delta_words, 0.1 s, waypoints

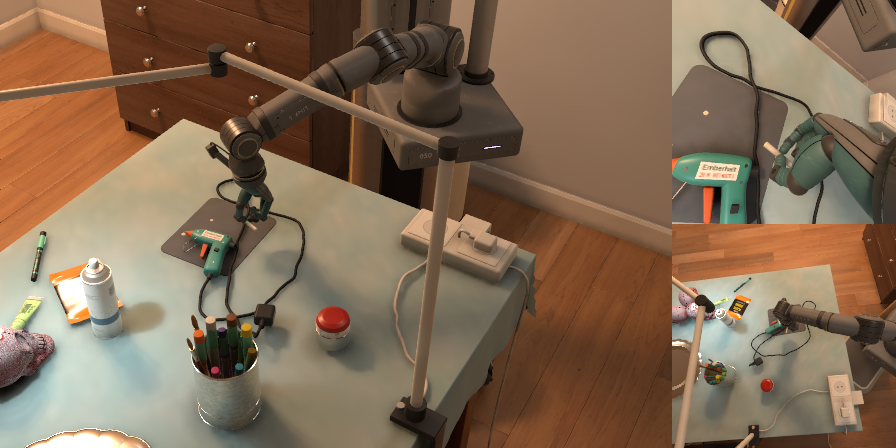R -160 1130 1325, -37 88 -29, 71 47 52, 0, tips 14 31 90, 16 46 92, 6 36 61. Camera 1188, 1 65 76, 100 -2 0

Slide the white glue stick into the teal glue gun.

R right 19 down 19 near 33 tipnear 5 ccw 24 tipleft 1t500501499i500499499m500500500
